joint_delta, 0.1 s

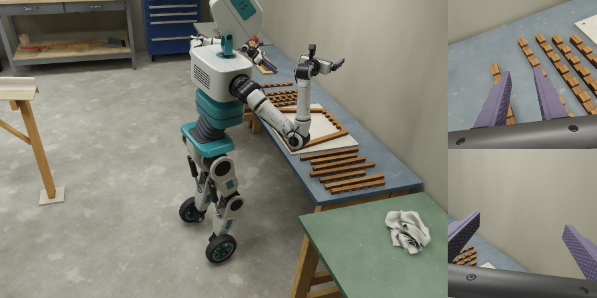R joints 34 56 46 128 -88 89 11, 392 -354 493, 90 43 -7, 43 -90 -1, 128. L joints 69 70 -74 104 -104 34 6, 612 271 136, 71 -40 -58, -51 -86 -2, 35. Torso joints 385. Base. Camera -852 -1514 1130, 43 69 -58, 86 -50 4

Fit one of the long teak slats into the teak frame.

R499499501500500500499500 L495506467502381511651500
